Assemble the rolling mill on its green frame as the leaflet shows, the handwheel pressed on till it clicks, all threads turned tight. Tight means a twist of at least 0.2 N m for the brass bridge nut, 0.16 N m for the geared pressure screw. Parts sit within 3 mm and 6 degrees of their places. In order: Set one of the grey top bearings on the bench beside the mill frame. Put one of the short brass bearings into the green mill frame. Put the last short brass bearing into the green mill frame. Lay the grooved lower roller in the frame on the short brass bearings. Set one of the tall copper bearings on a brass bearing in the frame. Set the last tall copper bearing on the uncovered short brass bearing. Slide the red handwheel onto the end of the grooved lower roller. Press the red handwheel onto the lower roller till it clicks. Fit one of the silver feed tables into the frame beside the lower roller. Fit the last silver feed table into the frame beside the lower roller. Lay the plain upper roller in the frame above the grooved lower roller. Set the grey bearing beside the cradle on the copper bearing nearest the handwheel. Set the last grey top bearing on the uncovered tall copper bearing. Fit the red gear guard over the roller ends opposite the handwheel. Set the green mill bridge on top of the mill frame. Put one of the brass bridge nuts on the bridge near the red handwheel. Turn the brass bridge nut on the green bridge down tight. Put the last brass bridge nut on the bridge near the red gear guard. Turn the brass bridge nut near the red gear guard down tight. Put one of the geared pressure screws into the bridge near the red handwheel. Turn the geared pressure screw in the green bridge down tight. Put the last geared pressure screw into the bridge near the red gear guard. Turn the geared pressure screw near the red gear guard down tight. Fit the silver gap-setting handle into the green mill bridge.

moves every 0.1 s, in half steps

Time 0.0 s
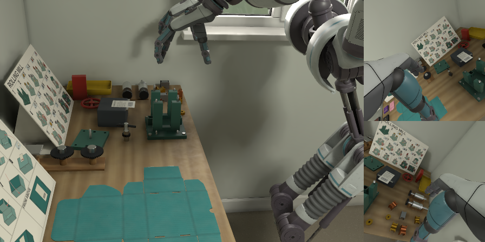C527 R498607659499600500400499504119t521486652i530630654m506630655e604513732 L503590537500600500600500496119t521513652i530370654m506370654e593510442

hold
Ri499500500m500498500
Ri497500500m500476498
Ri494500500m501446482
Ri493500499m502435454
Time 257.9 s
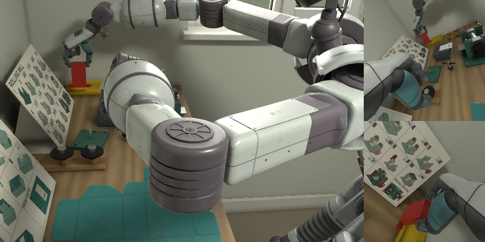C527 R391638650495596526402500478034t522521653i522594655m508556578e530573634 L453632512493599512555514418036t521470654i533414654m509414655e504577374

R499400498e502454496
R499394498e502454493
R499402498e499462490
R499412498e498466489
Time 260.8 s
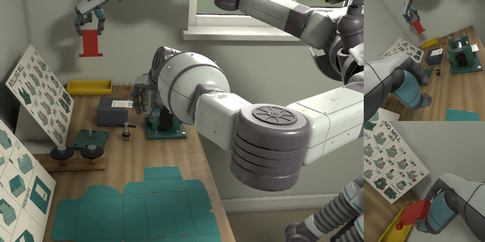C527 R405606655492597525404500471034t522521653i522594655m508556578e545558645 L478629522492599511561514422036t521470654i533414654m509414655e536576386

B482478510
B487484507
L496502495500500500500 B493491504
hold
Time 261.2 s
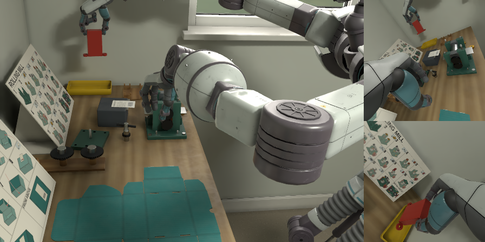C527 R409606656492597524405500469034t522521653i522594655m508556578e549558649 L484629524491599511562514423036t521470654i533414654m509414655e546576390

hold
hold
hold
hold
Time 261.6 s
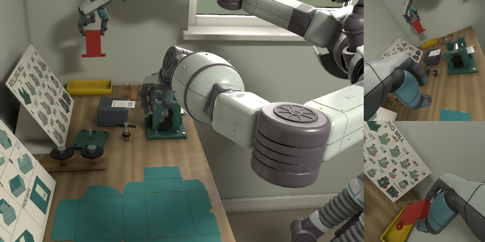C527 R408606655492597525405500469034t522521653i522594655m508556578e549558649 L483629523491599511562514423036t521470654i533414654m509414655e546576390

hold
L501500502
hold
hold
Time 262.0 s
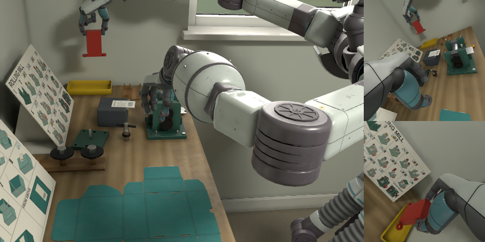C527 R408606655492597524405500469034t522521653i522594655m508556578e549558649 L483629524491599511562514423036t521470654i533414654m509414655e546576390

hold
R514498488 L500508497
R529498475 L500516494
R539496463 L502512496
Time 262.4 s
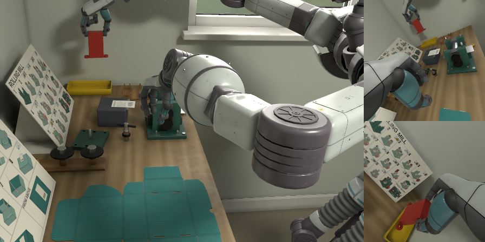C527 R412606652492597525405500469034t522521653i522594655m508556578e552557653 L483632523491599511562514423036t521470654i533414654m509414655e547577390

R548494455500502500500
R559496443e546466540
R567496433499502498500e547462536
R574496424499504498500e550462533
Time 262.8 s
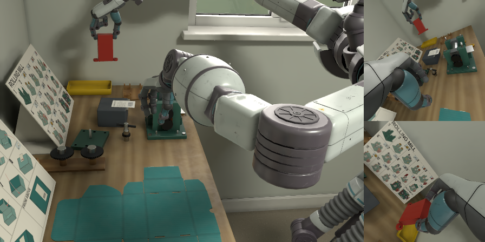C527 R425606638492596525404499471034t522521653i522594655m508556578e562550661 L483632523491599511562514423036t521470654i533414654m509414655e547577390

R585498418499504498500e548464530 L502502499
R586492414499504498500
R588494412499506498500
R588496412499508498500e532470512
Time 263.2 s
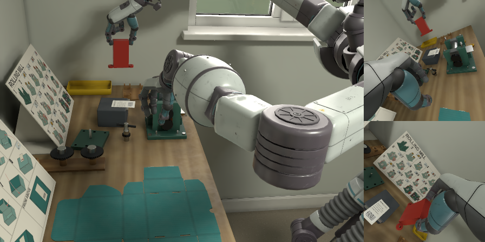C527 R444605619492596526403499475034t522521653i522594655m508556578e572543667 L483632523491599511562514423036t521470654i533414654m509414655e547577390

R588498412500508497500e525468504
R588496412500508497500e515492508
R588496412500508497500e508500506
R586498414500508497500
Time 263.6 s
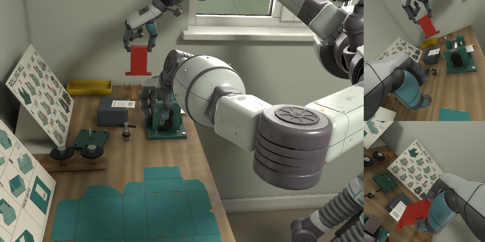C527 R463604600493596526402499480034t522521653i522594655m508556578e577539669 L483632523491599511562514423036t521470654i533414654m509414655e547577390

R586500414500506497500
R585510412500506497500e494476484
R584522413e487478479
R577542421500504497500e477490477
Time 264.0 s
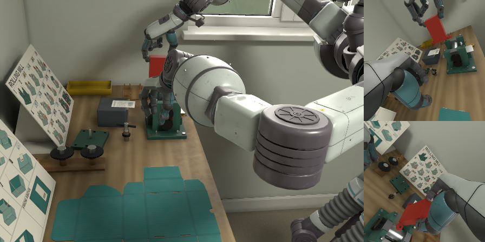C527 R482608581494596526401498484034t522521653i522594655m508556578e576535667 L483632523491599511562514423036t521470654i533414654m509414655e547577390

R567566433e469504477
R544590456e464522481
R521602479e464540489
R508600493499502498500e466544492
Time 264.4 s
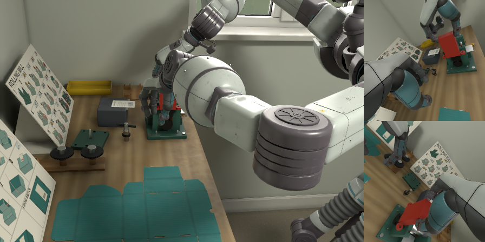C527 R490628573496596526401500485034t522521653i522594655m508556578e569540663 L483632523491599511562514423036t521470654i533414654m509414655e547577390

R502588499e473536494
R500574500
R500558500
R500544503
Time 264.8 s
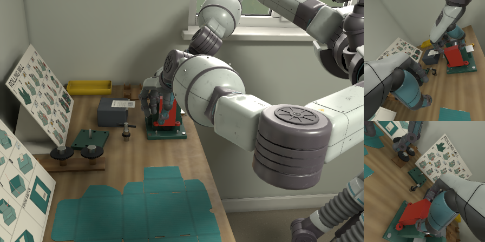C527 R490643573496596526401500486034t522521653i522594655m508556578e564548662 L483632523491599511562514423036t521470654i533414654m509414655e547577390

R501532504
R501516504
R500504503
hold
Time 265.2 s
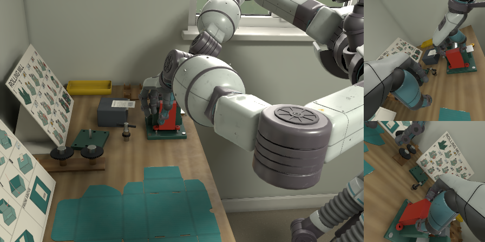C527 R490646574496596526401500486034t522521653i522594655m508556578e563551662 L483632523491599511562514423036t521470654i533414654m509414655e547577390

hold
R500500503499498498500
R500504506497498497500
R498508504
R498510501e497500497
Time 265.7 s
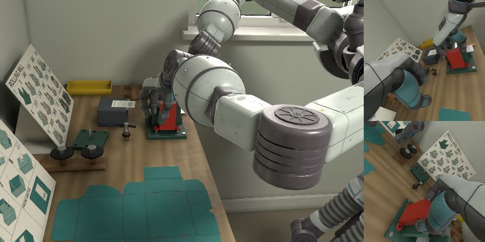C527 R490647575497597525401501485034t522521653i522594655m508556578e564551663 L483632523491599511562514423036t521470654i533414654m509414655e547577390

R500510500
R500508500
R500510500
R500512500
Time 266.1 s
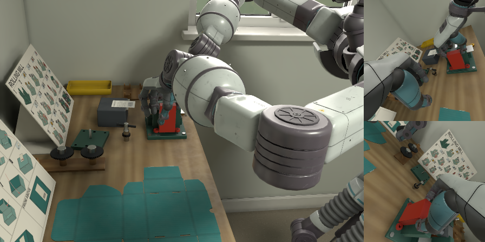C527 R490650574497597525401501485034t522521653i522594655m508556578e563552663 L483632523491599511562514423036t521470654i533414654m509414655e547577390

R500514500
R500512500
R500508500
R500504500
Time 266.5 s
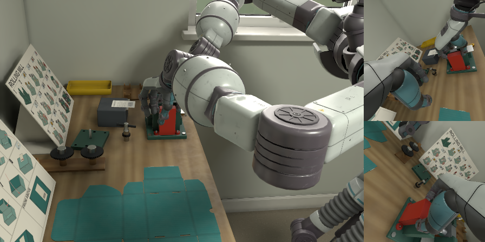C527 R490652575497597525401501485034t522521653i522594655m508556578e562554663 L483632523491599511562514423036t521470654i533414654m509414655e547577390

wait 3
Rt501518497i502483497
Rt500501500i500500501
R500500500t500499500i500501500
hold
R498500501t500499500i500500499
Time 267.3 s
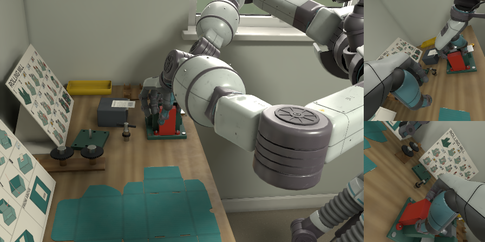C527 R490652574497597525401501485037t521519653i521597655m508556578e562554663 L483632523491599511562514423036t521470654i533414654m509414655e547577390

hold
Rt500496500i500504500m500500501
Rt500492499i500509500m500499507
Rm500498509
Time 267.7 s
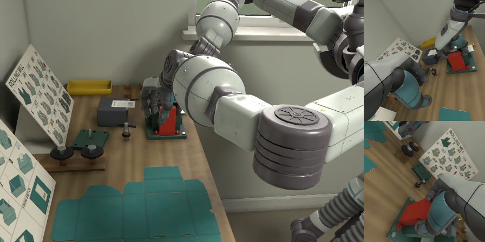C527 R490652575497597525401501485043t521514653i521601654m508555581e562554663 L483632523491599511562514423036t521470654i533414654m509414655e547577390

Rt500497500i500503500m500498509
R500496500m500500507 L497502503t500501500i500499500m500498500
R500482500m500501505 L485506508500498500500t500505500i500495500m500495500
R500464500e511476504 L471510515500496500500t500508500i500492500m500492500
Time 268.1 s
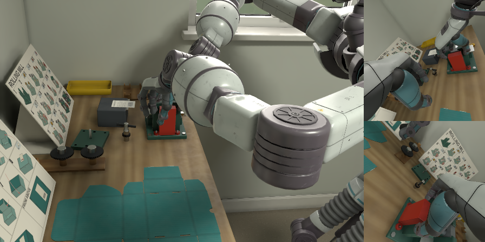C527 R490651575497597525401501485048t521511653i521604654m508554591e563553663 L482632523491599511563514423039t521472654i533412654m509412655e546577391

R500448500e515464502 L457516524499492498500t500510500i500490500m500490500
R497434503m500500501e521462506 L446520529499488498500t500511500i500489500m500489500
R491424514497500500500e532468515 L435526535497484500500t500511500i500489500m500489500
R483416529496500501500e542470524 L422528542497476500500t500511500i500489500m500489500
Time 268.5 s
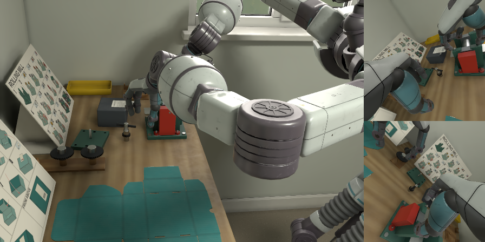C527 R489637576496597524401500485048t521511653i521604654m508554593e568546665 L471637529492599509569512429066t521485654i533399654m509399655e538579400

R467424556494500502500e553482536 L410532549496466498500t500511500i500490500m500489500
R448442580491500502500e557504546 L404534555495456497500t500511500i500490500m500490500
R437468598487500503500e558522551 L400540559495448497500t500511500i500489500m500490500
R431486606486498505500e554532549 L396536557495444497500t500511500i500490500m500490500e441512621
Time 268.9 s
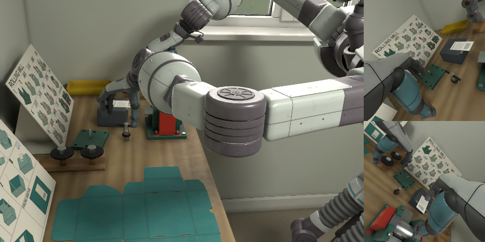C527 R479624591494598518401497485048t521511653i521604654m508554593e579545674 L450644540494600504588507453094t521499654i533385655m509385655e525581421

R432502610484498506500e548542546 L402540555496448495500t500511500i500493501m500489500e449516624
R432508608484500509500e541542538 L406540551496456498500t500510499i500491500m500489500e460518621
R434514606484500509500e531540529 L418544543497468500500t501507498i500493499m500492500e469524607
R435516605485498508500e521536521 L430542535498478501500i500495499e479526591
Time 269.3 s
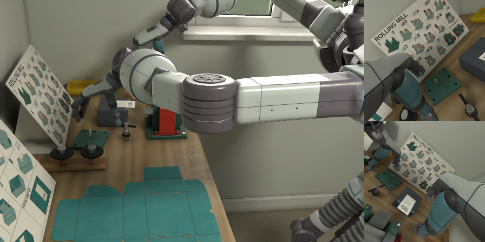C527 R464625614490599507402491484048t521511653i521604654m508554593e588554681 L430653551499600501599501484119t521512652i534373654m509371655e515586447

R437516598488498505500e510530515 L446540526500484503500e487524570
R442518588491500505500e500524506 L462542520500490503500t500501500
R450518576494500505500 L478538511500494503500
R458516564495500504500 L490532504
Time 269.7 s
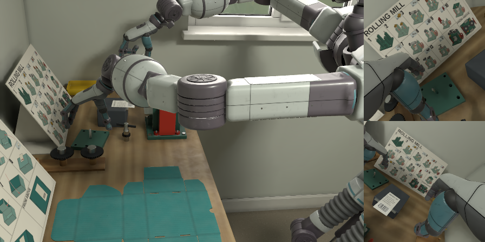C527 R451629634488599499402488484048t521511653i521604654m508554593e588559683 L422663556500600500600501493119t522514652i534370654m509370655e513591459

R467516550 L496514501
R476518537
R486512520
hold
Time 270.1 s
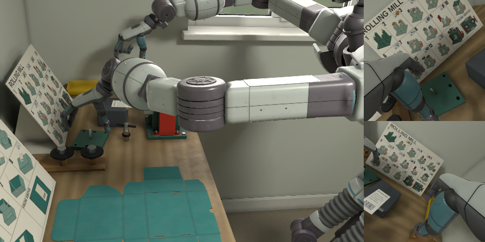C527 R446632642487599498402487484048t521511653i521604654m508554593e586563683 L421664556498600500600502493119t522514652i534370654m509370655e513592459

hold
hold
hold
L502514506
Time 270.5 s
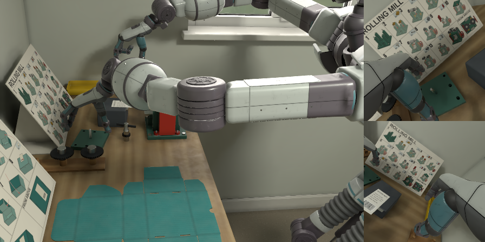C527 R446632642487599498402486484048t521511653i521604654m508554593e586563683 L421664556498600500600502493119t522514652i534370654m509370655e513592459

L505526512500498500500
L506534516
L506536516e499512520
L505536512
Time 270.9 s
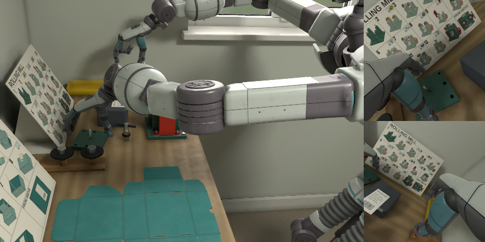C527 R446632642487599498402486484048t521511653i521604654m508554593e586562683 L422671559499600500600501494119t522514652i534370654m509370655e513596462

L502530506
L502526499
L499518498
hold
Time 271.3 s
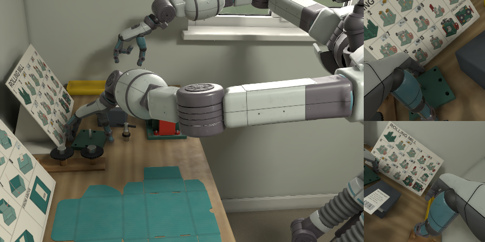C527 R446632642487599498402486484048t521511653i521604654m508554593e586562683 L422677560498600500600502494119t522514652i534370654m509370655e514599464

L500502500
Lt500499501i500504501m500501500
Lt500496501i500507501m500505500
Lt500495501
